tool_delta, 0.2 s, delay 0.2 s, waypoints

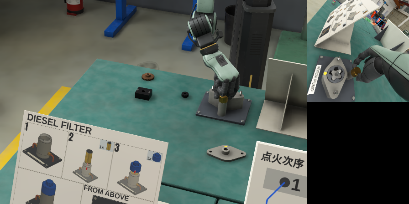R 271 1005 1510, 0 100 0, 66 0 -75, 4, tips 4 39 149, 36 70 150, 8 54 84, -13 51 75. Base. Camera 1099, 1 57 82, 100 -2 0

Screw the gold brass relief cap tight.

R500500500500500501496t517508497i489493496m500500499r500500500 B500500500
